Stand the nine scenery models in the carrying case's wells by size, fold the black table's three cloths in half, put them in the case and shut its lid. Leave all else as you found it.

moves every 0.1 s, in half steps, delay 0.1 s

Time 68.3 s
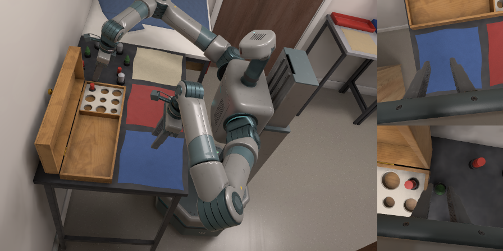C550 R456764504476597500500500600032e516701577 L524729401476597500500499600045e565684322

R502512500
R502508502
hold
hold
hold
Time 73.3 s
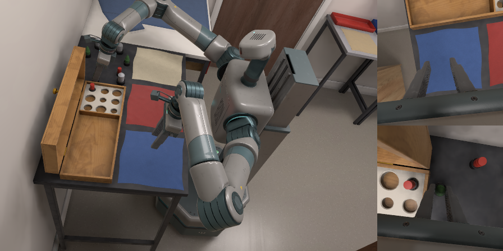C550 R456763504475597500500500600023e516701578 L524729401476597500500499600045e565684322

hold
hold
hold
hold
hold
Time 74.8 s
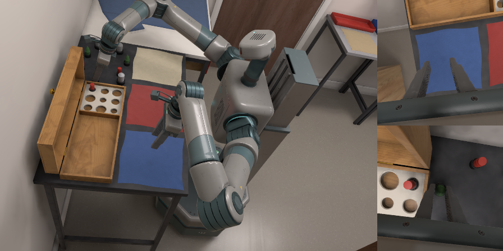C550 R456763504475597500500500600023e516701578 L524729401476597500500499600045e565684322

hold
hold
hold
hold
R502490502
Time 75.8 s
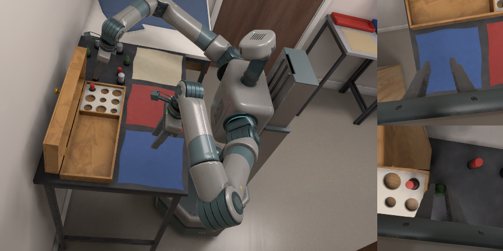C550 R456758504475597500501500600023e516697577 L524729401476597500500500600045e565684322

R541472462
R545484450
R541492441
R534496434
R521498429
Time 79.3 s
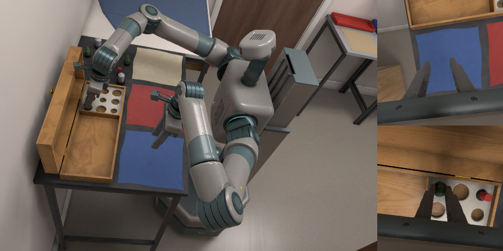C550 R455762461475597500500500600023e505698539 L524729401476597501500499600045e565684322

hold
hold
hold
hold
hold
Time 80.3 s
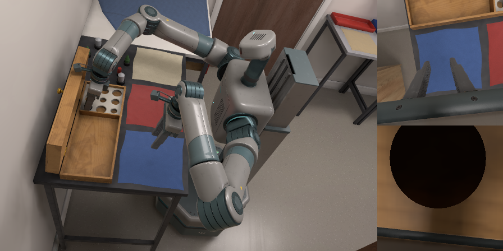C550 R455764461475597500500500600031e505699539 L524729401476597501500499600045e565684322

hold
hold
hold
hold
hold
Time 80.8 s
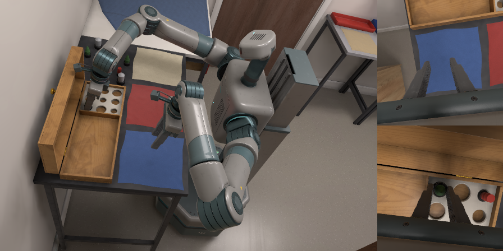C550 R455764461475597500500500600030e505699539 L524729401476597501500499600045e565684322

hold
hold
hold
hold
hold
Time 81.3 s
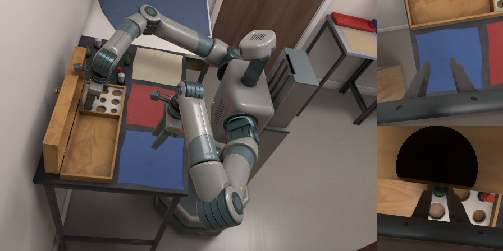C550 R455764461475597500500500600030e505699539 L524729401476597501500499600045e565684322

R502490500
R502480500
R502462500
R504446503500498500500
R508432512
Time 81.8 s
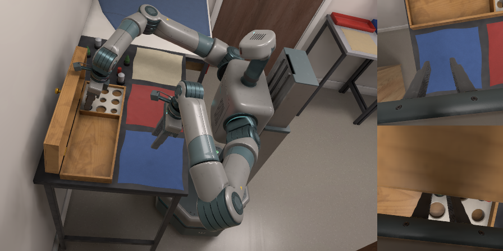C550 R455761461475597500500500600030e505698539 L524729401476597501500499600045e565684322

R515428526500498500503
R530442551
R544462575498500500503
R552484593
R557494600500500500504e527492606
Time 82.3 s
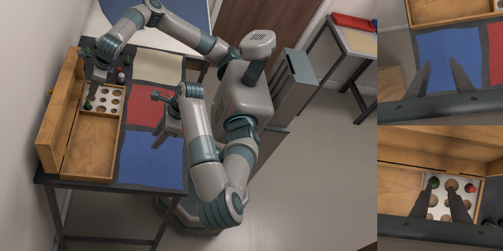C550 R459749469475597500499500600036e509691550 L524729401476597501500499600045e565684322

R559498600e531494605
R561500599500500498503e534496601
R561500601
R561500601500500498503
R557500596
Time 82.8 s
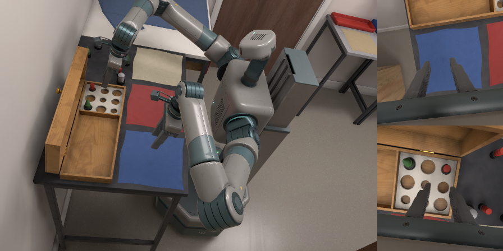C550 R471749489475597499499501600047e516690571 L524729401476597501500499600045e565684322

R553500589
R547502579
R541506568
R532512554
R524518540500500500503
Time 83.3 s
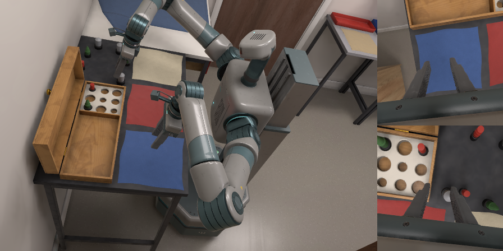C550 R480750504475597499499500600046e523692585 L524729401476597501500499600045e565684322

R517520528
R512518519
R508512512
hold
hold
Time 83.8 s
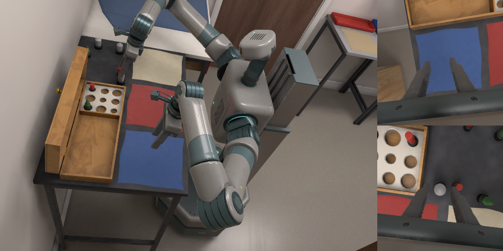C550 R483753510475597499499500600049e526695591 L524729401476597500500499600045e565684322

hold
hold
hold
hold
hold
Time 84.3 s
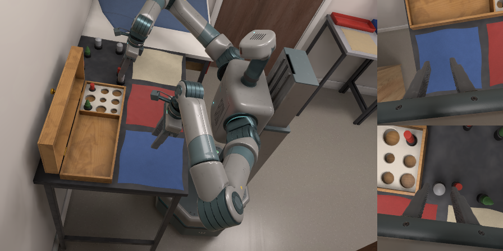C550 R483754510475597499499500600049e526695591 L524729401476597500500500600045e565684322

hold
hold
hold
hold
hold
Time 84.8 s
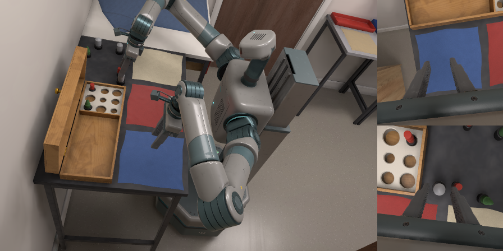C550 R483754510475597499499500600049e526695591 L524729401476597500500500600045e565684322

hold
hold
hold
hold
hold
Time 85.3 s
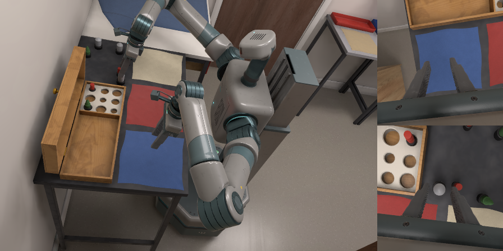C550 R483754510475597499499500600049e526695591 L524729401476597500500500600045e565684322

hold
hold
hold
hold
hold
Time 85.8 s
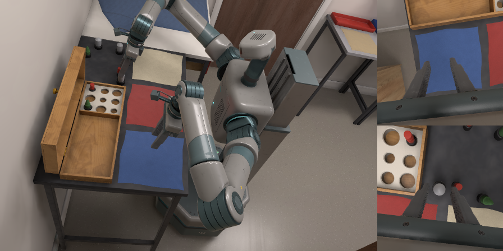C550 R483754510475597499499500600049e526695591 L524729401476597500500500600045e565684322

hold
hold
hold
hold
hold
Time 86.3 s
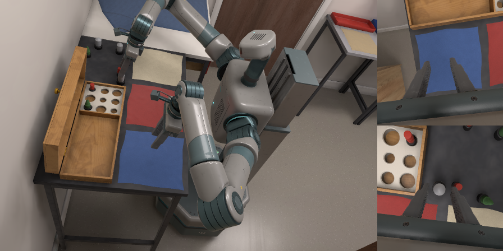C550 R483754510475597499499500600049e526695591 L524729401476597500500500600045e565684322

hold
hold
hold
hold
hold
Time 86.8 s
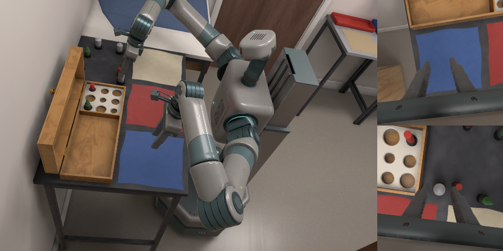C550 R483754510475597499499500600049e526695591 L524729401476597500500500600045e565684322

hold
hold
hold
hold
hold
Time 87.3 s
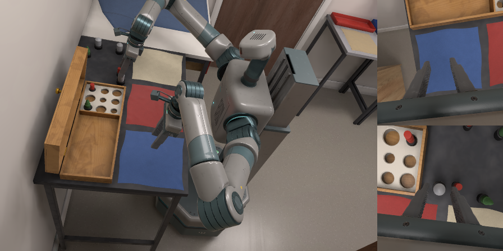C550 R483754510475597499499500600049e526695591 L524729401476597500500500600045e565684322

hold
hold
hold
hold
hold
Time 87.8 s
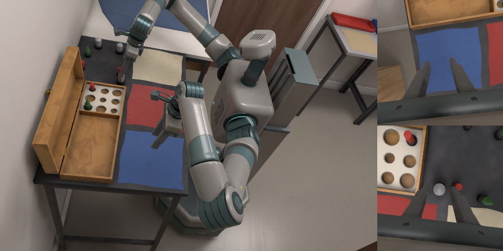C550 R483754510475597499499500600049e526695591 L524729401476597500500500600045e565684322

hold
hold
hold
hold
hold
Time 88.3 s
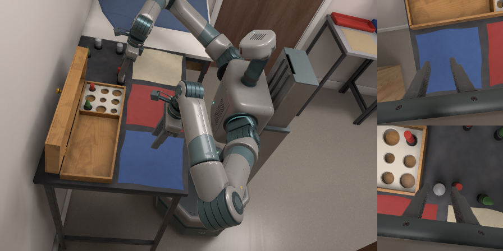C550 R483754510475597499499500600049e526695591 L524729401476597500500500600045e565684322

hold
hold
hold
hold
hold
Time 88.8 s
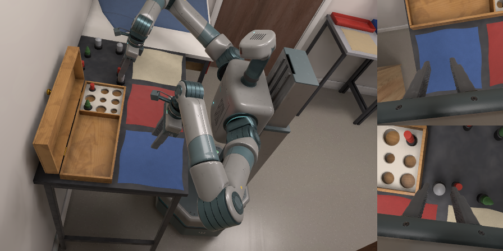C550 R483754510475597499499500600049e526695591 L524729401476597500500500600045e565684322

hold
hold
hold
hold
hold
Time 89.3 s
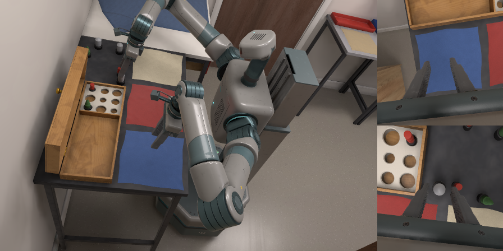C550 R483754510475597499499500600049e526695591 L524729401476597500500500600045e565684322

hold
hold
hold
hold
hold
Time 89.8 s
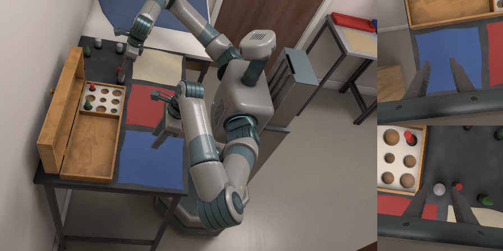C550 R483754510475597499499500600049e526695591 L524729401476597500500500600045e565684322

hold
hold
hold
hold
hold
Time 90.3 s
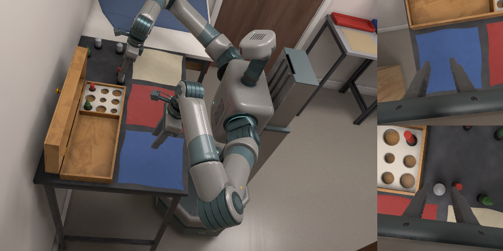C550 R483754510475597499499500600049e526695591 L524729401476597500500500600045e565684322

hold
hold
hold
hold
hold
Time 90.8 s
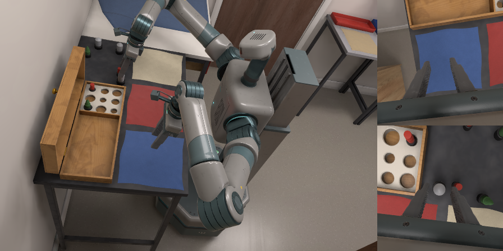C550 R483754510475597499499500600049e526695591 L524729401476597500500500600045e565684322

hold
hold
hold
hold
hold
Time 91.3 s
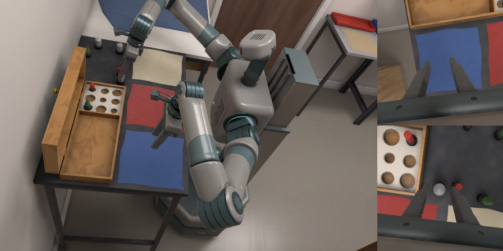C550 R483754510475597499499500600049e526695591 L524729401476597500500500600045e565684322

hold
hold
hold
hold
hold
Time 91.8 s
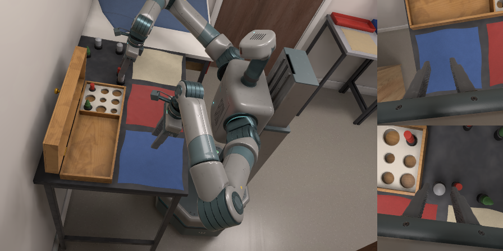C550 R483754510475597499499500600049e526695591 L524729401476597500500500600045e565684322

hold
hold
hold
hold
hold
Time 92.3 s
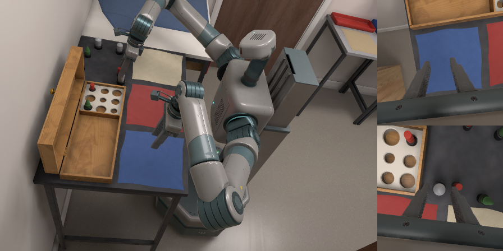C550 R483754510475597499499500600049e526695591 L524729401476597500500500600045e565684322

hold
hold
hold
hold
hold
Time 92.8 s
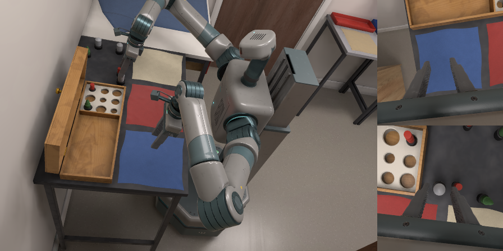C550 R483754510475597499499500600049e526695591 L524729401476597500500500600045e565684322

hold
hold
hold
hold
hold
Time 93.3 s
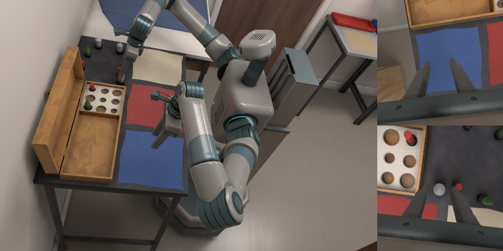C550 R483754510475597499499500600049e526695591 L524729401476597500500500600045e565684322

hold
hold
hold
hold
hold
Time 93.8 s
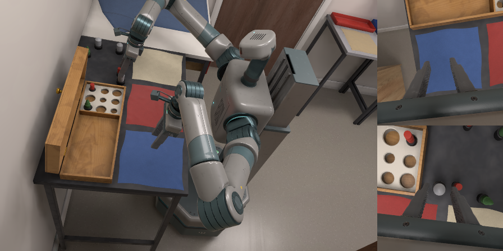C550 R483754510475597499499500600049e526695591 L524729401476597500500500600045e565684322

hold
hold
hold
hold
hold
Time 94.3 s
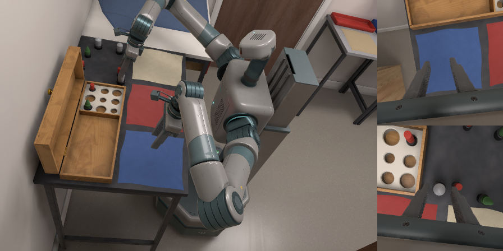C550 R483754510475597499499500600049e526695591 L524729401476597500500500600045e565684322

hold
hold
hold
hold
hold
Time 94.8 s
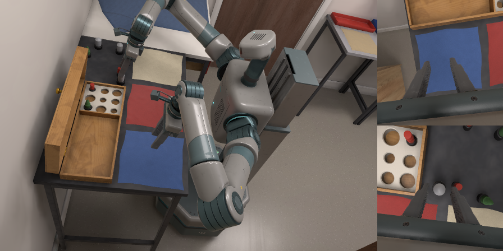C550 R483754510475597499499500600049e526695591 L524729401476597500500500600045e565684322

hold
hold
hold
hold
hold
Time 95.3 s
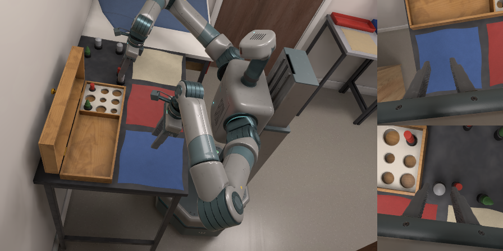C550 R483754510475597499499500600049e526695591 L524729401476597500500500600045e565684322

hold
hold
hold
hold
hold
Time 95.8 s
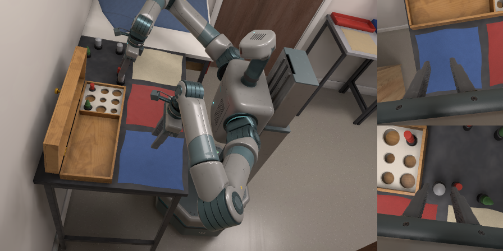C550 R483754510475597499499500600049e526695591 L524729401476597500500500600045e565684322

hold
hold
hold
hold
hold
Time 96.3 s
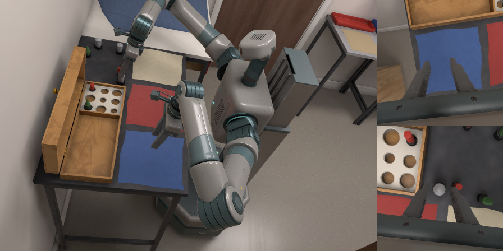C550 R483754510475597499499500600049e526695591 L524729401476597500500500600045e565684322

L500498502
L489496504
L476496509500500498496
L454494513
L437492519499500496496
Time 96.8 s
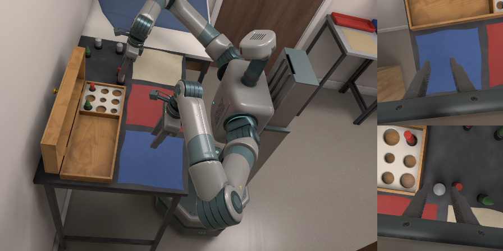C550 R483754510475597499499500600049e526695591 L522729401476597501500499600040e564684323

L413490525499500496500e444486541
Re499494496 L398488530499500496497e434484551
L387488531499500496500e431484557
L383486533499500496496e426488562
L380486534499500496500e425490566
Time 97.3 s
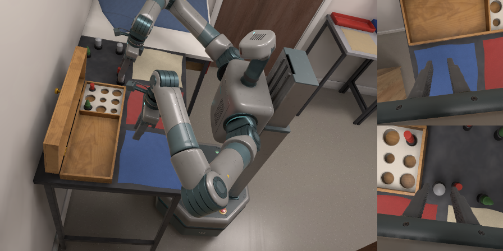C550 R483754510475597499499500600049e526695591 L505727406480598500500500600033e553681331

L380486534501500496497e426492570
L380486534501500496500e429492573
L383488533501500496497e431494577
L389488530499500496500e434496578
L400488526e441498575
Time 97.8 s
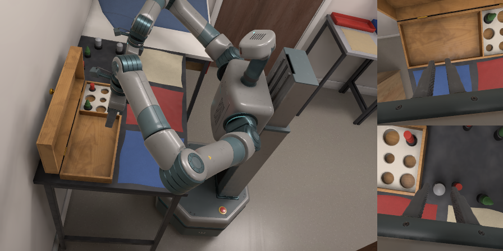C550 R483754510475597499499500600049e526694591 L478725413485599500500500600023e535679348

L413488523498500498500e449498569
L426490521500500498497e456500562
L441492516
L452492512500500500500
L461492508
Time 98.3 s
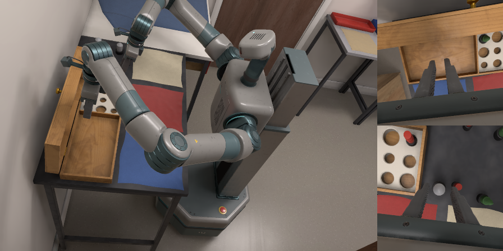C550 R483754510475597499499500600049e526694591 L462723417488599500500500600020e528678359

L468492506
L473494501
R502498498 L478494499
L478494499
L480494500
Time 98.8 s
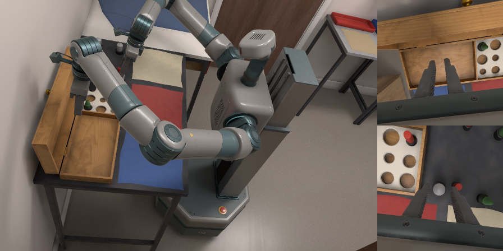C550 R483754510475597499499500600049e526694591 L455722418488599500500500600020e524678365

L480496500
L482496500
L482498500
L484498501
L484498501
